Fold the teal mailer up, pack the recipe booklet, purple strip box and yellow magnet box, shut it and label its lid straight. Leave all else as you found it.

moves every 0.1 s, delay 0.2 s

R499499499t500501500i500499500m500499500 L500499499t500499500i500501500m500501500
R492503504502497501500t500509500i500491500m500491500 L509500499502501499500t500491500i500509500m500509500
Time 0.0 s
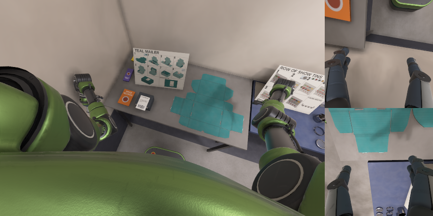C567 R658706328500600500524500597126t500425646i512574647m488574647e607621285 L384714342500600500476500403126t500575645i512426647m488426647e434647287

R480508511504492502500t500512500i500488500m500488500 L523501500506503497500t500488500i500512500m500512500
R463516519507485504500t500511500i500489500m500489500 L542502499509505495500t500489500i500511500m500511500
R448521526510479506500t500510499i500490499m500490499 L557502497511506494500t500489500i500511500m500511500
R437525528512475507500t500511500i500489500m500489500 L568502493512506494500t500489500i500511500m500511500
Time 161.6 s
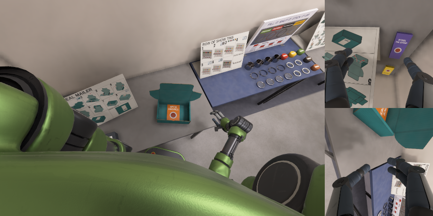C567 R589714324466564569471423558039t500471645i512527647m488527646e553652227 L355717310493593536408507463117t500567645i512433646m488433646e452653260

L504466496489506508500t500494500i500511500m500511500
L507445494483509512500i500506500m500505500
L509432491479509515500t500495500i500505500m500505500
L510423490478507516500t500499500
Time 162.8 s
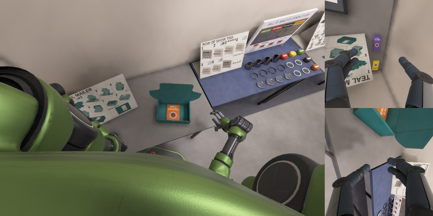C567 R590714324466564569471423558039t500471645i512527647m488527646e553652227 L354669308476597493410475464094t500556646i512445646m488445646e444652267

L509491464504493487500
L510498463503497491500
L506506471502501495500
L497517482502504499500
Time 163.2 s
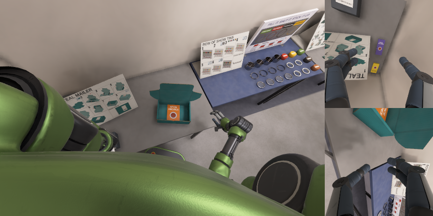C567 R590714324466564569471423558039t500471645i512527647m488527646e554652226 L354666302493600495413492451096t500557646i512444646m488444647e436651270

L488527491502505502500
L478541501504506503500
L471553509506507504500
L468563516508507504500
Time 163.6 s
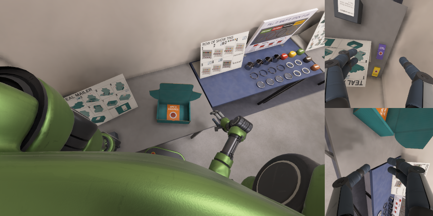C567 R590714324466564569471423558039t500471645i512527647m488527646e553652227 L353670295497600498412496453096t500557646i512444646m488444647e439652267

L468568521510506504500
L470570525512505503500
L474572527514504502500
L480572528516502501500
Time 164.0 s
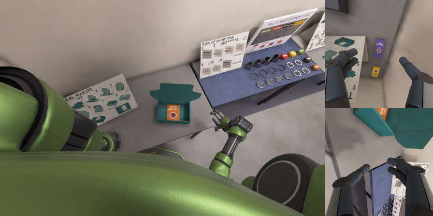C567 R590714324466564569471423558039t500471645i512527647m488527646e553652227 L342691299494600507408497460096t500557646i512444646m488444647e439652266

L486571527517500501500
L491562524516499500500
L494549519514499500500
L497529511
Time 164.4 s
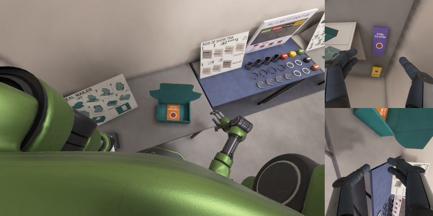C567 R590714324466564569471423558039t500471645i512527647m488527646e554652227 L334717310494597524407503463096t500557646i512444646m488444647e433651269

L499513505
hold
L501499500501500501500
L501499499
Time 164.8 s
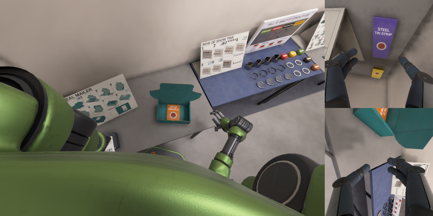C567 R590714324466564569471423558039t500471645i512527647m488527646e554652227 L333730315494593535407508463096t500557646i512444646m488444647e428649270

hold
L500501499499500500500t500497500i500505500m500504500
L500510499494500500500t500489500i500512500m500512500
L499519500489500501500i500512500m500512500
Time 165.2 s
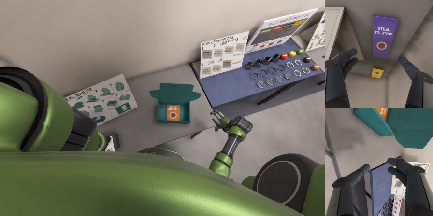C567 R590714324466564569471423558039t500471645i512527647m488527646e553652227 L333730315493593536407507463096t500557646i512444646m488444647e428649270

L498525500487500501500t500489499i500512500m500512500
L498527500488500501500t500489499i500512500m500512500
L499526500492500501500t500488500i500512500m500512500
L500524500t500488500i500512500m500512500
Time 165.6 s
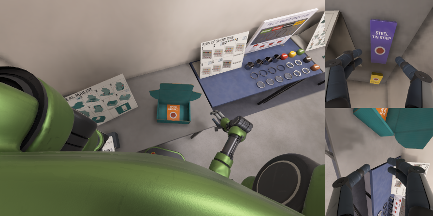C567 R590714324466564569471423558039t500471645i512527647m488527646e553652227 L332736315493596526407503463073t500546646i512456646m488456646e425648273

L501515499t500496500i500502500m500502500
L501507498t500496500i500503500m500503500
Lt500495499i500504499m500504499
Lt500492499i500506499m500506499
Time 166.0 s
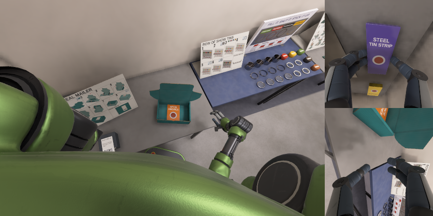C567 R590714324466564568471423558039t500471645i512527647m488527646e554652227 L332744315492598519407500463051t500535645i512466647m488467647e419645277

Lt500491498i500507499m500507499
Lt500491498i500508499m500507499
Lt500490498m500508499
Lt500489498i500509499m500509499
hold
Lt500488498i500511499m500511499
Lt500487497m500511498
